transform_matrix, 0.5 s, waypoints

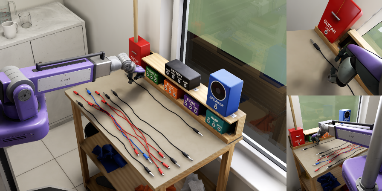R 633 294 889, 2 5 -100, 79 61 4, 8, tips 18 29 104, 18 67 105, 6 36 87, -9 31 79, -18 32 70. Base. Camera 209 -1316 2053, 22 76 -61, 96 -28 0
matrix: -0.615 0.789 0.015 0.633 0.788 0.613 0.050 0.294 0.030 0.043 -0.999 0.889; gripper: 0.008; thumb: 0.018 0.029 0.104; index: 0.018 0.067 0.105; middle: 0.006 0.036 0.087; ring: -0.009 0.031 0.079; little: -0.018 0.032 0.070
base: 0.000 0.000 0.000

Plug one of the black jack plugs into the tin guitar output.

matrix: -0.685 0.728 0.028 0.633 0.728 0.682 0.074 0.376 0.034 0.071 -0.997 0.875; thumb: 0.018 0.028 0.104; index: 0.017 0.067 0.105; ring: -0.009 0.031 0.078
